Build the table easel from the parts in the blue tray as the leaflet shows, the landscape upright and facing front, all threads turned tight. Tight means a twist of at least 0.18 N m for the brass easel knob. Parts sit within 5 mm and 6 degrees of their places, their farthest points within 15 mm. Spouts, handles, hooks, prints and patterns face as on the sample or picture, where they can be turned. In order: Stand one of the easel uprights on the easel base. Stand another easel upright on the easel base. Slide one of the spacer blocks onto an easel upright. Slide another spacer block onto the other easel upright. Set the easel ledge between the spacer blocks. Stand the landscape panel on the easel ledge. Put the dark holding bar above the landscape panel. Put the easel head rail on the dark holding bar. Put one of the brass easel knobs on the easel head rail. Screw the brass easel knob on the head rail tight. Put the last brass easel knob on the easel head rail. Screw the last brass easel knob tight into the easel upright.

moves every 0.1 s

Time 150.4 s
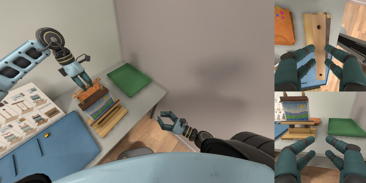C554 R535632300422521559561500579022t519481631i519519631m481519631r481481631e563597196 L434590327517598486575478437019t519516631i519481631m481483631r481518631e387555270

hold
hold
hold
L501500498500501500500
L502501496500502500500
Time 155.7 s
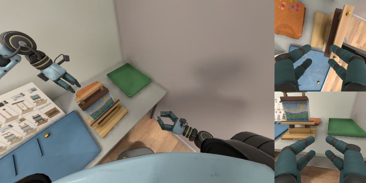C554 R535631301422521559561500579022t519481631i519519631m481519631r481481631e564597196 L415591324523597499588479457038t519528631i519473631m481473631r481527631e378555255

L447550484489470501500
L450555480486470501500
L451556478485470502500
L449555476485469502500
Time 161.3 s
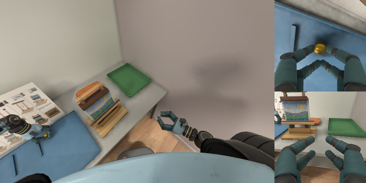C554 R535631301422521559561500579022t519481631i519519631m481519631r481481631e564597196 L349666282515599492545500589018t519517629i519483630m481496626r481505626e375568234

L504475507497497499500t500476489i500538477m500524483r500475483
L510467519494490498500i500537477r500476483e499491508
L517463531491483498500m500523484r500476484
L526459542489475499500t500477489i500536478r500477484
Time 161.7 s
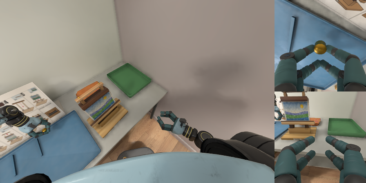C554 R535631301422521560561500579022t519481631i519519631m481519631r481481631e564597196 L353655289518597487533506594018t519517629i519483630m481496626r481505626e374565236

L534458547488470501500
L543456546489467502500t500478490i500535479m500522485r500478485
L549456541491466504500
L554457536493465505500
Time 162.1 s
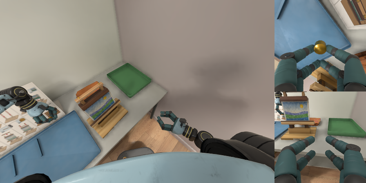C554 R535631300422521559561500579022t519481631i519519631m481519631r481481631e564597196 L368640304521596483493519598018t519517629i519483630m481496626r481505626e375563243

L557458532495465505500
L559459530496465504500
L560460529496465503500r500478486
L560459530496465503500m500521486
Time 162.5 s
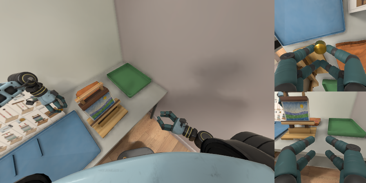C554 R535631301422521559561500579022t519481631i519519631m481519631r481481631e564597196 L388626316522597487453522585018t519517629i519483630m481496626r481506626e376561246

L559457531496465503500e507493525
L556454532496465503500e509491528
L553452532496466503500
L550450532497466504500
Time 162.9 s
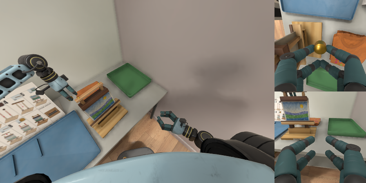C554 R535631301422521560561500579022t519481631i519519631m481519631r481481631e564596196 L407610327521597492421522558018t519517629i519483630m481496626r481506626e378558255

L549449532498465505500
L550448530499464505500
L552450527500464505500
L557458521501465505500
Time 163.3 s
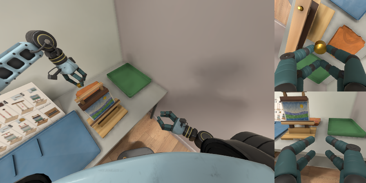C554 R535631300422521560561500579022t519481631i519519631m481519631r481481631e564596196 L424592338517599499403517519018t519517629i519483630m481496626r481506626e385553268

L559469515501466504500
L554484508500472502500
L543497502500479501500
L526506499500488500500
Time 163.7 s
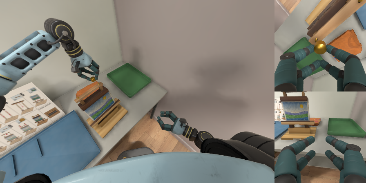C554 R534631300422521560561500579022t519481631i519519631m481519631r481481631e563596196 L442587341512599504402513487018t519517629i519483630m481496626r481506626e393550277

L513509498
hold
L501503498t500479491
hold
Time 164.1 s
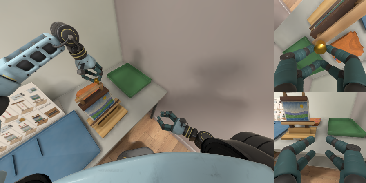C554 R535631300422521559561500579022t519481631i519519631m481519631r481481631e564596196 L444589341513599504402513485018t519517629i519483630m481496626r481506626e394551277

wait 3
Li501534480r500479486
L499500498
hold
hold
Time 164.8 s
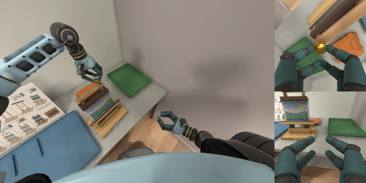C554 R535631300422521559561500579022t519481631i519519631m481519631r481481631e563596196 L443590340513599504402513485018t519517629i519483630m481496626r481506626e393551277

hold
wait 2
L501500499499500500500
L501502500499500499500
L501503500498500499500
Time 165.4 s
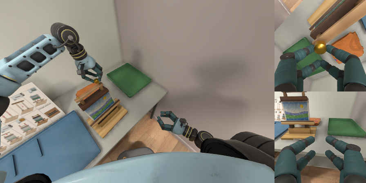C554 R534631300422521559561500579022t519481631i519519631m481519631r481481631e563596196 L444590341513599503402514485018t519517629i519483630m481496626r481506626e394552277

L501504500498500498500
L501504500
L501505499499500499500
L501505499
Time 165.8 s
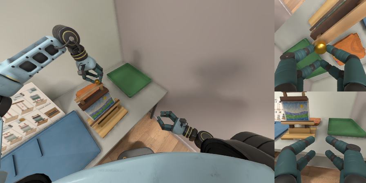C554 R535631300422521559561500579022t519481631i519519631m481519631r481481631e563596196 L444592341515599501402515485018t519517629i519483630m481496626r481506626e394553278

L502505498
L502505498
L501504498
L501503498
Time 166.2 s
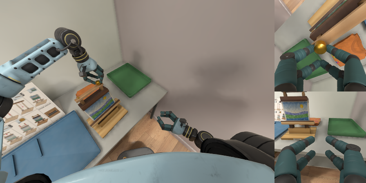C554 R535631300422521559561500579022t519481631i519519631m481519631r481481631e563596196 L444594341515599501402515485018t519517629i519483630m481496626r481506626e394553278

hold
hold
hold
L504500499503524497500
L508499498507548493500
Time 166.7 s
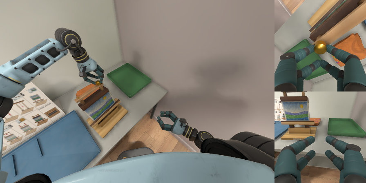C554 R535631300422521559561500579022t519481631i519519631m481519631r481481631e563596196 L445594341516599501402516491018t519517629i519483630m481496626r481506626e394554278

L510499497510566491500
L510498495512571490500
L509498493512572490500i501534480m500520487r500479487
L508498491512572490500i501534480
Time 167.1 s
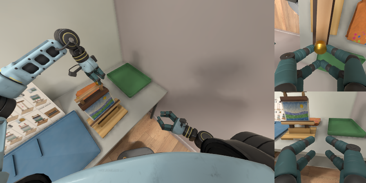C554 R535631300422521559561500579022t519481631i519519631m481519631r481481631e563596196 L448593339526596496429522567018t519517629i519483630m481496626r481506626e395556278

L506498490511571490500i501534480
L504499489511571490500t499479492i501534480
L501499489511571490500i501534480
L499499488512572490500i501534480
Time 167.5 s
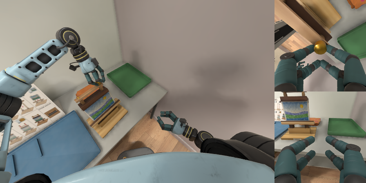C554 R535631300422521559561500579022t519481631i519519631m481519631r481481631e563596196 L449592336529594484508514599018t518517629i519483630m481496626r481506626e397557279

L497500489512572490500t500480492i501533481m500519488r500480488e505495505
L495500490511571491500t500481492i501532481m500518488r500481488e504490504
L493501492511571491500i501531482m500517489r500482489e503483504
L491501493511572491500t500482493i501531483m500517490e501481502
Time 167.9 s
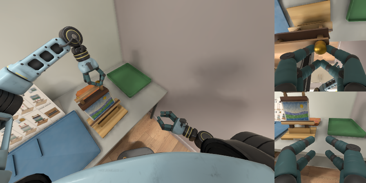C554 R535631300422521559561500579022t519481631i519519631m481519631r481481631e563596196 L448592332522594475581497558018t518517630i519483630m481495626r481506626e398554281

L490501496511572491500i501531483r500483490e501483502
L490502498511572491500i501530484e501487500
L490502500511571491500e501488501
L491502502511571490500e499492499
